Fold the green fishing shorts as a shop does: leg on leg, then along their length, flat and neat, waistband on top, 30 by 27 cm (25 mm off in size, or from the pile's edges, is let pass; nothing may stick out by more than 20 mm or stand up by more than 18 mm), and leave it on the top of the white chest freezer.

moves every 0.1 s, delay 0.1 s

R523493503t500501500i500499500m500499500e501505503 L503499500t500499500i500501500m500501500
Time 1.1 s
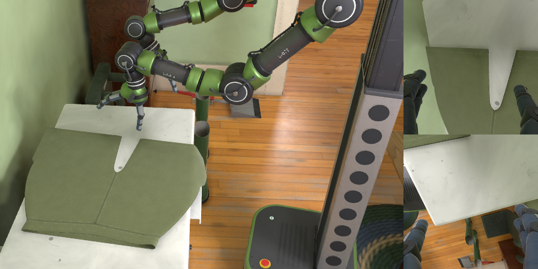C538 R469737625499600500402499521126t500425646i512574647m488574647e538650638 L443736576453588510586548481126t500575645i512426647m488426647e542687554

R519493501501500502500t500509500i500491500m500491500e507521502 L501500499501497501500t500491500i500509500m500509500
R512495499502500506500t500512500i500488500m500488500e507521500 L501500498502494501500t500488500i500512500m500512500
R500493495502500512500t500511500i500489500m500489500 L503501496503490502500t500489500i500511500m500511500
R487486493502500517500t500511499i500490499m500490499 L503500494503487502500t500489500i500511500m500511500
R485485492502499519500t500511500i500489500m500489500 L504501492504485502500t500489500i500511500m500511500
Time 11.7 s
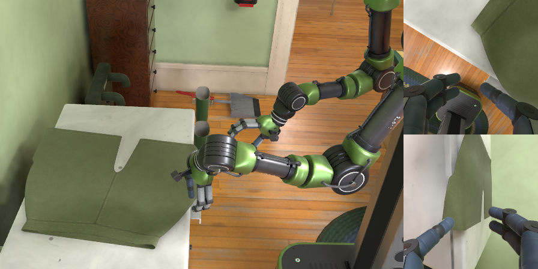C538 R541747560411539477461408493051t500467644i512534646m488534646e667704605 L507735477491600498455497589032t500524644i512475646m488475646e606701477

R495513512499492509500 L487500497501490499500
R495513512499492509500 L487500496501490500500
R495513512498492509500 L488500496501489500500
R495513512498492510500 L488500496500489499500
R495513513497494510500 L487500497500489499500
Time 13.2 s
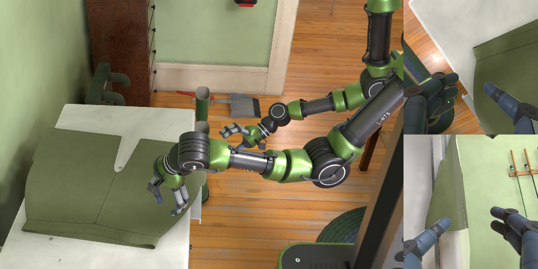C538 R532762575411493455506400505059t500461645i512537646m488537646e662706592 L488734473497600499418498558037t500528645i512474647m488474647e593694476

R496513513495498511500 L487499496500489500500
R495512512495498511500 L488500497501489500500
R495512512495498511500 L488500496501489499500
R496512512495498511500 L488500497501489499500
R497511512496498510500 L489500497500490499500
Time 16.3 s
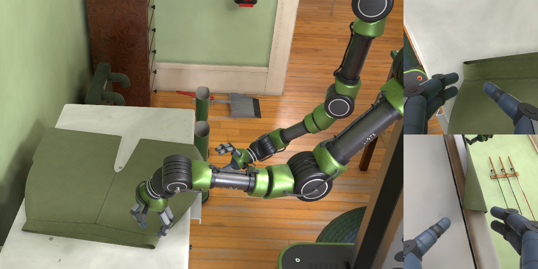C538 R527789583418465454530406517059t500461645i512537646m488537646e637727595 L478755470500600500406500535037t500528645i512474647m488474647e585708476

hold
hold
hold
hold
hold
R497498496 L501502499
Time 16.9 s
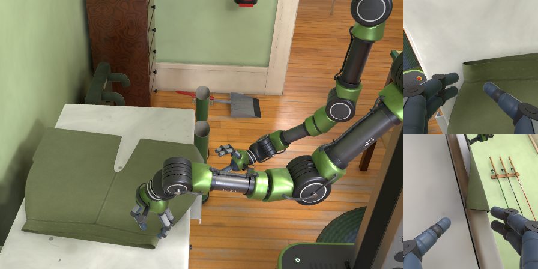C538 R527790583418465454530406517059t500461645i512537646m488537646e638730595 L479756470500600500406500535037t500528645i512474647m488474647e585710476

R492496492 L501504499
R488494489 L502506499
R487493488 L502507499
R487493489 L502507499
R488492490 L502506499
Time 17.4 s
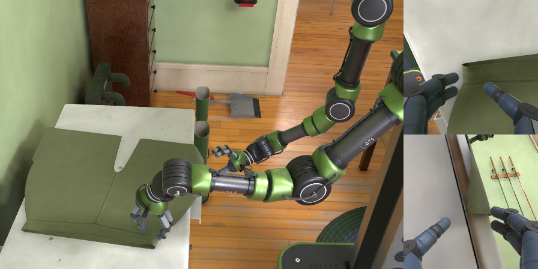C538 R524789580418465454530406517059t500461645i512537646m488537646e637730595 L478757470500600500406500535037t500528645i512474647m488474647e585710476

R489491491501500500500 L502506500
R490490491 L502506500
R491490492 L502506500
R491490493 L502506499
R492489493 L502506499
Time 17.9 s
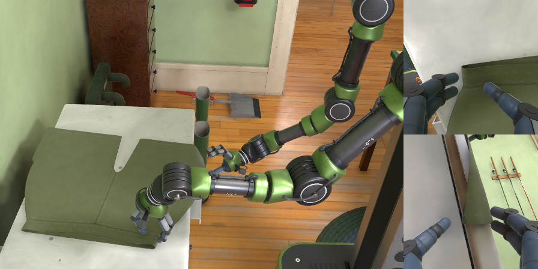C538 R518785576418466454530406517059t500461645i512537646m488537646e636730595 L478760470500600500406500535037t500528645i512474647m488474647e585710476

R492487494 L502506499
R493486494 L501506500
R493485494 L502506500
R493485495 L502506500
R494485496 L502506499500500499500
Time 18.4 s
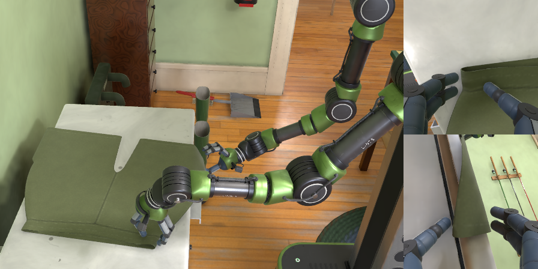C538 R515780573418466453530406517059t500461645i512537646m488537646e637730594 L478763469500600500406500535037t500528645i512474647m488474647e585710475

R497489497
hold
L502500500
hold
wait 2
R503500500t500504500i500496500m500496500
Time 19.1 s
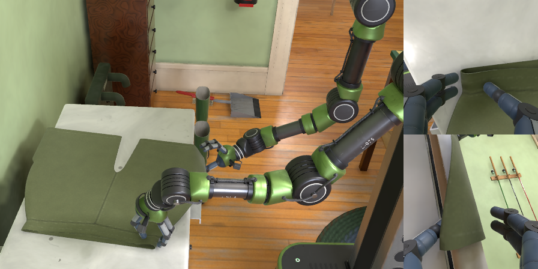C538 R513776572418466454530406517059t500461645i512537646m488537646e639730594 L478764469501600500406501535037t500528645i512474647m488474647e584710475

R504500499t500505500i500495500m500495500
R505500499t500505500
R505500499t500505500i500495500m500495500
R505500499t500505500i500495500m500495500
R506501499t500505500
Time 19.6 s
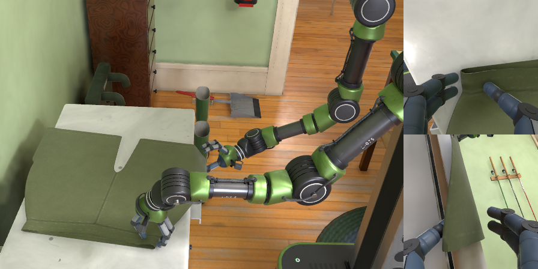C538 R514776572418466454530406517048t500467645i512532646m488532646e640730594 L478764469501600500406501535037t500528645i512474647m488474647e584710475

R506501498t500505500i500496500m500496500
R506501498t500505500i500496500m500496500
R505500498t500505500i500496500m500496500
R506500499t500505500i500496500m500496500
R506500499t500505500i500496500m500496500
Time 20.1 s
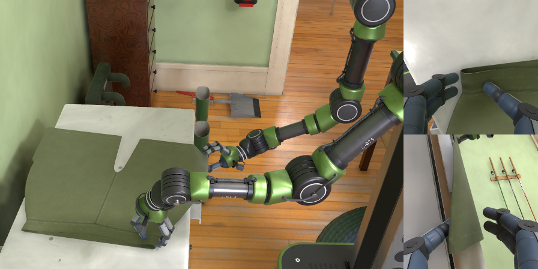C538 R516776571418466454530406517035t500474645i512526646m488526646e641730594 L478764469501600500406501535037t500528645i512474647m488474647e584710475

R506501499t500505500i500496500m500496500
R505501499t500505500i500496500m500496500
R505500499t500505500i500496500m500496500
R505500499t500505500i500496500m500496500
R505500498t500505500i500496500m500496500
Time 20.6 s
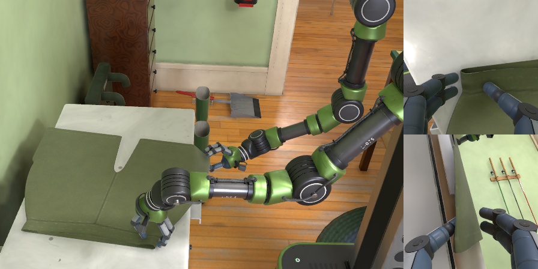C538 R518777571418466454530406517022t500482645i512520646m488520646e643730594 L478764469501600500406501535037t500528645i512474647m488474647e584710475

Rt500505500i500496500m500496500
R503501499t500505500i500496500m500496500
Rt500505500i500496500m500496500
Rt500505500i500496500m500496500
Rt500505500i500496500m500496500
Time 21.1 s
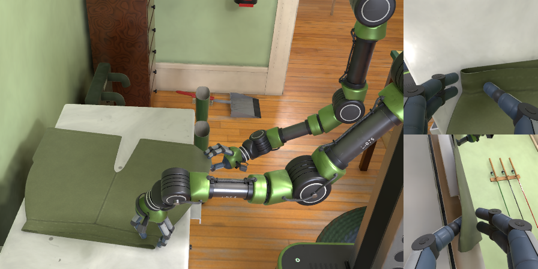C538 R518777571418466454530406517009t500489645i512515646m488515646e644730594 L478764469501600500406501535037t500528645i512474647m488474647e584710475

Rt500505500i500496500m500496500
Rt500505500i500496500m500496500
Rt500505500i500496500m500496500
Rt500505500i500496500m500495500
Ri500495500m500494500
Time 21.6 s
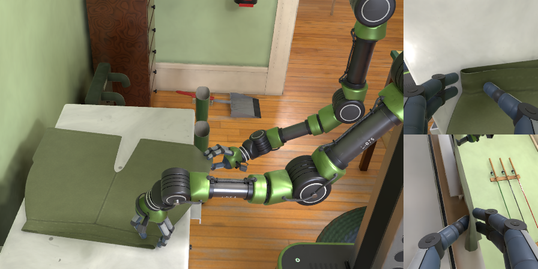C538 R518777571418466454530406517000t500494647i512511647m488511647e644730594 L478764469501600500406501535037t500528645i512474647m488474647e584710475

Rt500502499i500494499m500493499
Ri500493499m500492499
Ri500492499m500491498
Ri500492499m500491498
Ri500492499m500496498
Rt500514494i500491495m500490495
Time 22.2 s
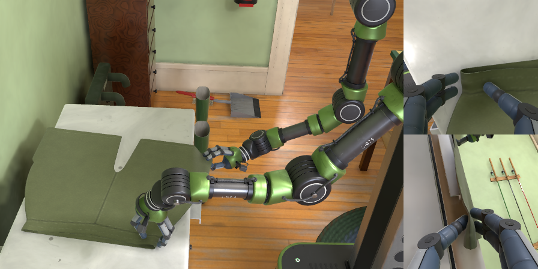C538 R518777571418466454530406517000t500491648i512507648m488508649e644730594 L478764469501600500406501535037t500528645i512474647m488474647e584710475

Rt500523489i500485492m500483492 L502502500
Rt500529483i500480488m500477488 L502505500
L502507500
L502508500
L502507500
L503508500
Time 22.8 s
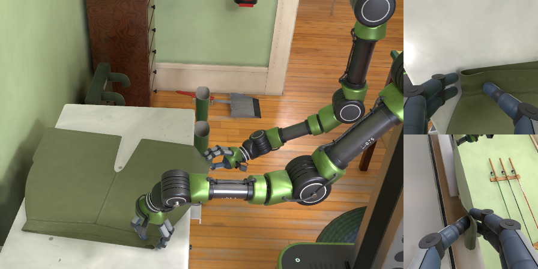C538 R518777571418466454530406517000t500494646i512506647m488508648e644730594 L478766469501600500406501535037t500527645i512474647m488474647e584710475

L503507500
L503505499t500502501
L503504499500500499500
Lt500503501
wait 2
Rt500525485 L503503500t500503502
Lt500504502
hold
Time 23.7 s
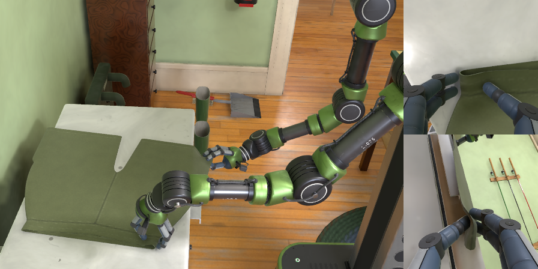C538 R519777571418466454530406517000t500494646i512506647m488508648e644730594 L478766469499600500406499535036t500527645i512474647m488474647e585710475

hold
L503504500500500500500t500497501i500504500m500504500
L503505499502500503500t500495500i500505500m500505500
L503505499503500505500t500494500
L504505499502500505500t500494499i500505500m500505500
L504504499t500494500i500505500m500505500
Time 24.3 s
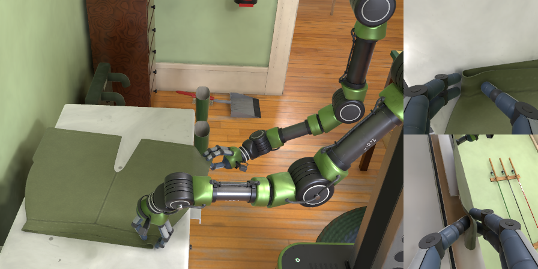C538 R518777571418466454530406517000t500494646i512506647m488508648e644730594 L478766469495600502406495535029t500524646i512478646m488478647e586711475

Lt500494500m500505500
L502503500t500494500i500505500m500505500
Lt500494499i500505500m500505500
Lt500499499i500505500m500505500
Li500505500m500505500
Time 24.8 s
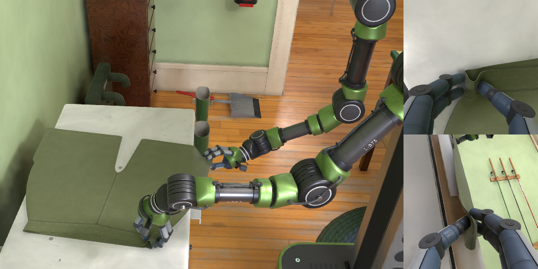C538 R518777571418466454530406517000t500494646i512506647m488508648e644730594 L478766470493600502407493535017t500518646i512484647m488484647e588712475

Li500505500m500505500
L503503499i500505500m500505500
Li500505500m500505500
Lt500499500i500505500m500505500
L502504499i500505500m500505500
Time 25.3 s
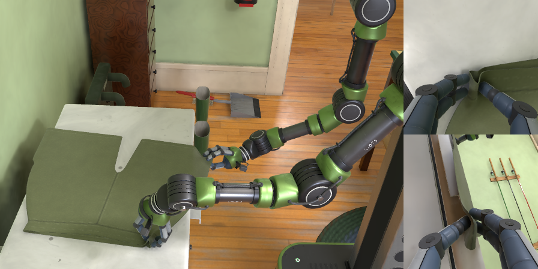C538 R519777571418466454530406517000t500494646i512506647m488508648e644730594 L478766469493600502407493535013t500520645i512490647m488490647e588713475

Li500505500m500505500
L502503499i500505500m500505500
Li500506500m500505500
Lm500506500
Lt500495499i500504498m500504498
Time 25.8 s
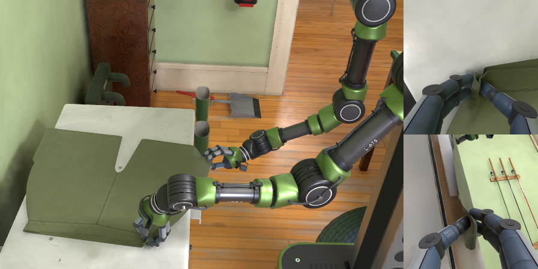C538 R519777571418466454530406517000t500494646i512506647m488508648e644730594 L478766469493600502407493535007t500520646i512497647m488495647e588713475

Lt500486495i500510495m500510495
Lt500477490i500516491m500516491
Lt500476489i500516491m500517491
hold
hold
R505495499501500497500 L504500499
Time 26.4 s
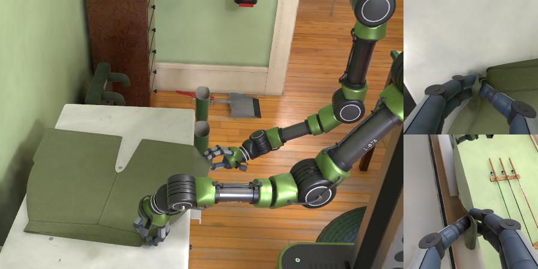C538 R518777571418466454530406517000t500494646i512506647m488508648e644730594 L478766469493600502407493535001t500517644i512500646m488498646e588713475

R507489498502501495500 L505498499500499501500
R509485498503501493500 L506496499500499502500
R510484498503502494500 L507495498t500480491
R511487499503502494500 L507495498499500502500
R511490499503503494500 L507497498499500503500
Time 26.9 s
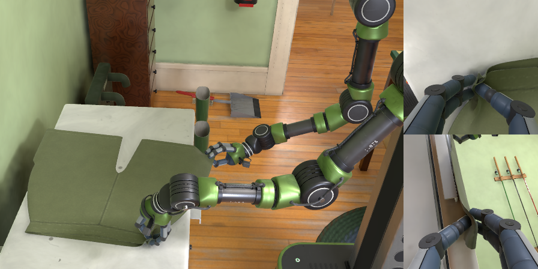C538 R521773570416473453524404513000t500495646i512506647m488508648e651729593 L479765469492600502406492534000t500515643i512499646m488499646e590714475

R511493499502503495500 L507498499
R511494498502503496500 L508499499500500503500
R512496498501502497500 L508498499501500503500
R512496498501502497500 L509499498501500503500
R512497498501502496500 L510499498
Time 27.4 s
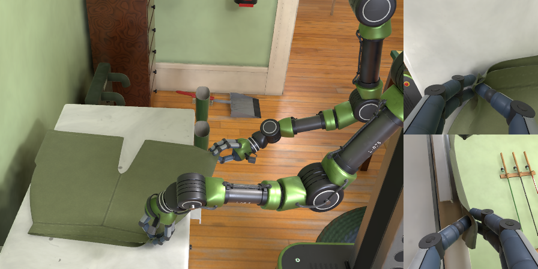C538 R525769570412481456517402509000t500495646i512506647m488508648e660728593 L482764469488599502407488534000t500514643i512499646m488499646e594717476

R512497498501502496500 L510499498500500503500
R512497498501502496500 L510499499500500503500
R513497499501502497500 L510500499500500503500
R513497498502502497500 L510499498501500503500
R513497499502503497500 L512500498
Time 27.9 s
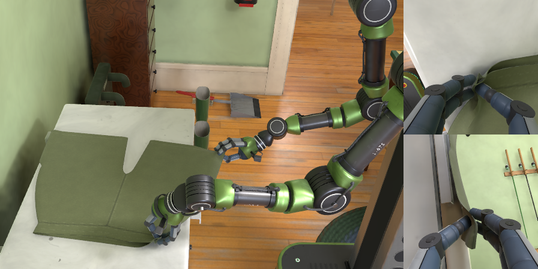C538 R529768569410487458511401507000t500495646i512506647m488508648e666727594 L485764468484599502407484534000t500514643i512499646m488499646e599719476

R513497498502503496500 L512500498501500503500
R514498498501502496500 L512500498
R513498498501502496500 L513500498500500503500
R514498498501502497500 L513499497500500503500
R514498498501502497500 L514500498
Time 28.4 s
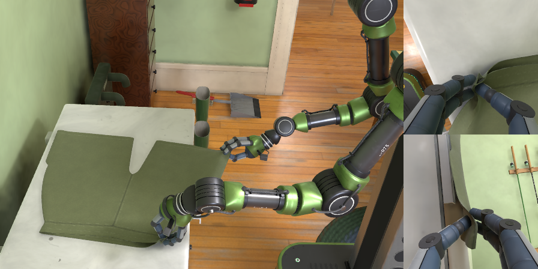C538 R534766569408493461506400504000t500495646i512506647m488508648e672725596 L490763468480598503408481534000t500514643i512499646m488499646e605722476

R514498498501502496500 L513500498501500503500
R514498498502502496500 L514500498
R514498497502503496500 L515500497501500503500
R515498497501503497500 L515500497500500503500
R515498497501502497500 L516500497500500503500
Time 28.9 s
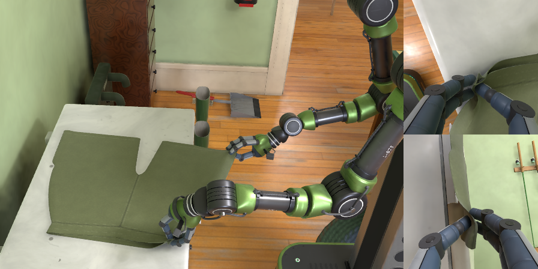C538 R540765568407499464500400502000t500495646i512506647m488508648e677723599 L495763467477597504409477534000t500514643i512499646m488499646e612725477

R516499498501502497500 L516500497500500503500
R515499497502502496500 L516500497
R516499497502502496500 L517501497501500502500
R516500497502502496500 L517500497501500503500
R516500497501503496500 L518500497
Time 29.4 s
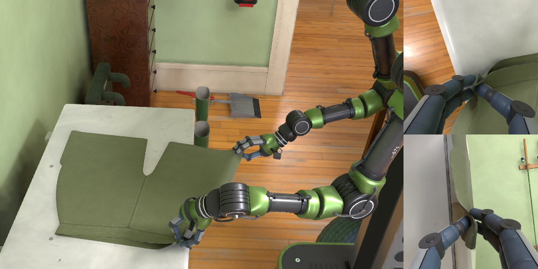C538 R545765567406505467495400499000t500495646i512506647m488508648e682720603 L501763466473596504410473534000t500514643i512499646m488500646e619727478

R516500497501503496500 L518500497500500503500
R516499496501503497500 L519500497500500503500
R517500496502502497500 L519501497
R518500496502502496500 L520501496501500503500
R517500496501502496500 L519501496
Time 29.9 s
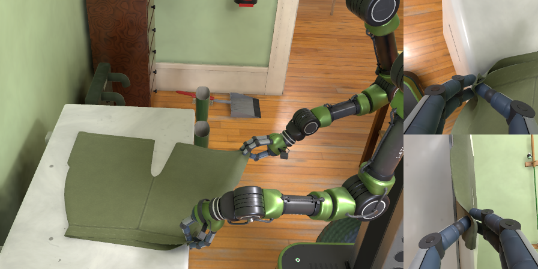C538 R552764567405511471490401498000t500495646i512506647m488508648e685718609 L508763466469595504411469534000t500514643i512499646m488500645e628729480

R513500497 L514501497
L508500498500500501500
R503501498
hold
hold
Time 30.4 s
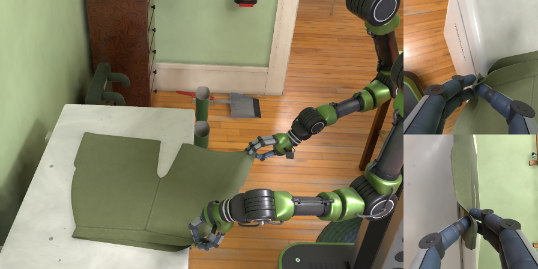C538 R556764566405514473486401497000t500495646i512506647m488508648e687716613 L513763465467594505412467534000t500514643i512499646m488500645e633729481

hold
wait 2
R503501498
hold
hold
R503501498
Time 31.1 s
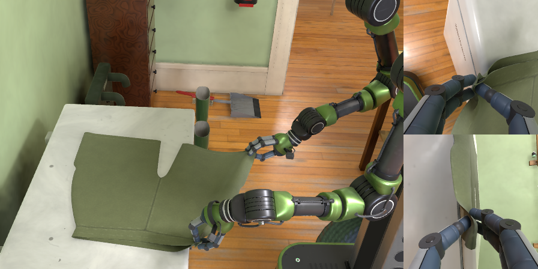C538 R556764566405514473486401497000t500495646i512506647m488508648e687716613 L513763465467594505412467534000t500514643i512499646m488500645e633729481

hold
hold
hold
R499495499501504500500 L501497500501497501500
R495488500502507500500 L500493500501494501500
R494481500501508500500 L499490501
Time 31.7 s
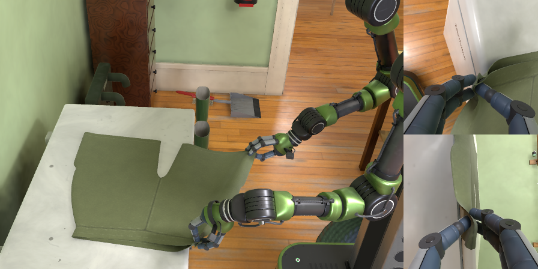C538 R556763566404514475486401497000t500495646i512506647m488508648e686716614 L513762465467594505411467532000t500514643i512499646m488500645e633729481

R496479501 L498488501
R498479501500504500500 L498488501
R498479502 L498488500
R497478502501502500500 L498488500
R496478502500502500500 L497488500500500499500
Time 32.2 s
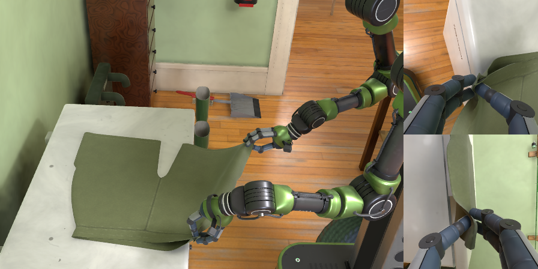C538 R553754567403515481486401497000t500495646i512506647m488508648e684717616 L512757466466594504410466529000t500514643i512499646m488500645e632729481

R495478502500502500500 L496487501
R494477502500503500500 L495487501
R493477502 L496487501
R492477503501503500500 L495487501
R491477503 L495486502
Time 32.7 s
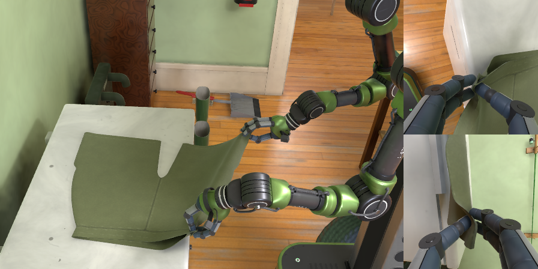C538 R549744568402515484485401497000t500495646i512506647m488508648e683718614 L510752466467594504410467529000t500514643i512499646m488500645e628729480

R490476504500503500500 L494486502
R490477504 L493487502
R489476504500503500500 L493487501500499499500
R488477504500503500500 L492487501
R486477504500503500500 L492487502
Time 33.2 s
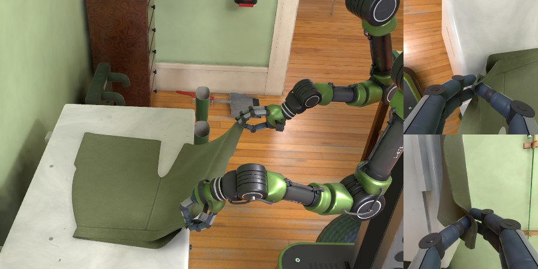C538 R544734570402516488485401498000t500495646i512506647m488507648e680720610 L506746467468595504410468529000t500514643i512499646m488500645e624728479

R485477505500503499500 L491488502500500500500
R484478505 L490488502
R484478505500503500500 L490488502
R483479505500503500500 L489488502500500500500
R482479505500503500500 L490488502
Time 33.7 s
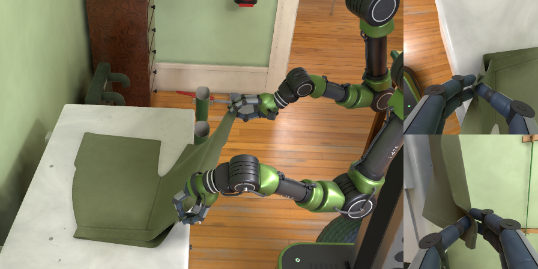C538 R536724572402516491484401498000t500495646i512506647m488507648e671725604 L502740468468595504410468529000t500514643i512499646m488500645e618727478

R481479504500503500500 L489488501
R480479504501503500500 L488489501
R480480503501503500500 L488489501i500516491
R479481503500503499500 L488490501500500499500
R478482503500503499500 L487490501
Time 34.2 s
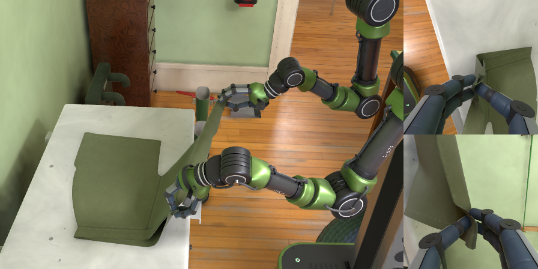C538 R527715574402517495483401498000t500495646i512506647m488507648e658728599 L496735469468595504410469529000t500514643i512499646m488500645e611725477

R476482504 L486490501499500498500
R476483504500503500500 L486490502499500498500
R475484504500503500500 L486491502499500497500
R475485504500503499500 L485492502499500497500
R474486504 L484492501499500497500
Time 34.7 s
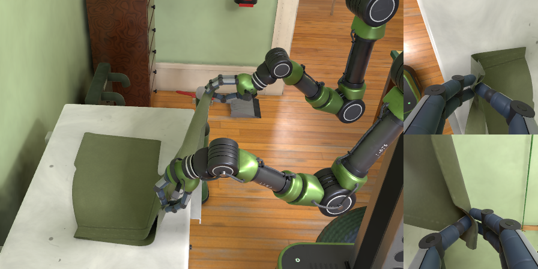C538 R516708575402518498482402499000t500495646i512506647m488507648e642730594 L490731470472596503409472529000t500514643i512499646m488500645e603721476

R473487504500502499500 L485493501499500497500
R473488504500502499500 L485493501499500497500
R473489505500503499500 L484494502499499496500
R473490505 L484495502500499496500
R472492505500502499500 L484496502500500496500
